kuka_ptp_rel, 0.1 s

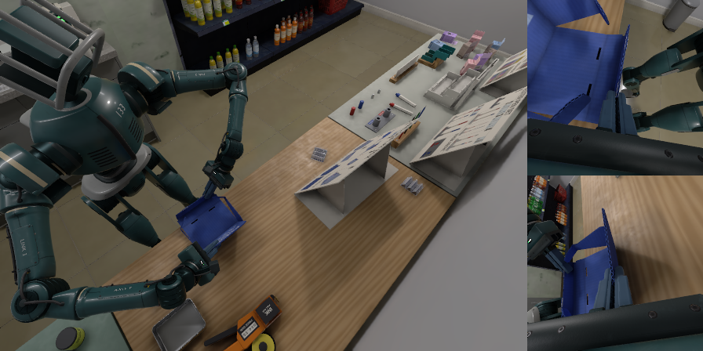R joints 66 40 -72 79 -58 65 -34, 516 -80 91, -8 81 -58, 82 -27 -50, 3. L joints 85 49 -104 111 -61 51 -61, 362 67 59, -24 -62 -74, -95 31 4, 3. Torso joints 392. Base. Camera 792 -231 866, -29 49 -82, 87 50 -2

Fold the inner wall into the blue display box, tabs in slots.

R: PTP_REL {A1 0.25, A2 1.36, A3 -0.42, A4 3.59, A5 -2.41, A6 -2.43, A7 0.99}
R: GRIP(0.0)
L: PTP_REL {A1 -0.62, A2 -1.99, A3 -0.10, A4 -3.16, A5 2.24, A6 2.92, A7 0.60}
L: GRIP(0.0)
